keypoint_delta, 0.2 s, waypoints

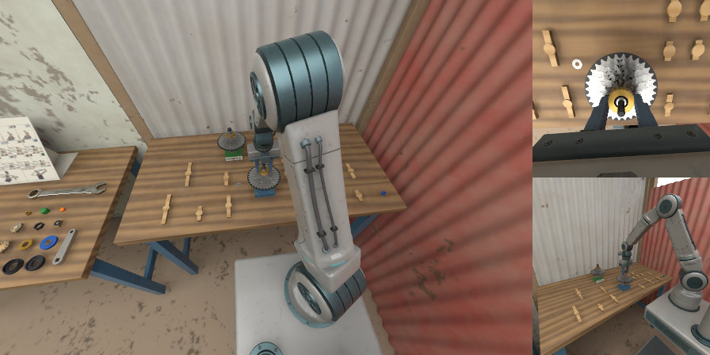R -9 582 495, 0 100 1, 98 0 18, 38. Base. Head -7 52. Camera 732, 0 79 61, 100 0 0

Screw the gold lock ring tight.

R503501501508500526488500475 B500500500
